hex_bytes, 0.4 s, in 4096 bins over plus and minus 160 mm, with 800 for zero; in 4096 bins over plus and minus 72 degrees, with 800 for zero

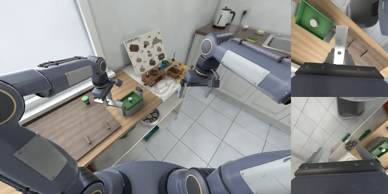R 214 377 341, 0 100 0, -100 0 -2, 110. L -200 476 382, 0 100 -1, -25 -1 -97, 32. Base. Camera 641, 0 76 66, 100 0 0

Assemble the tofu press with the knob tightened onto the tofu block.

80080080080080080000098F6F98058077FE62CFF8800800800
